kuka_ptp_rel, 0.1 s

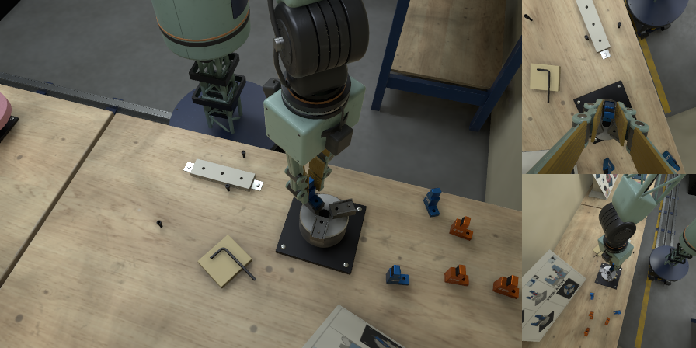R joints 52 44 103 0 33 158, 504 -616 125, 0 0 -100, 50 87 0, 27. Torso joints 220. Camera 582 -992 778, -22 48 -85, 95 32 -6

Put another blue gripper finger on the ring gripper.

PTP_REL {A1 -0.03, A2 -1.16, A3 -0.75, A4 0.00, A5 2.05, A6 -0.22}
GRIP(26.5)
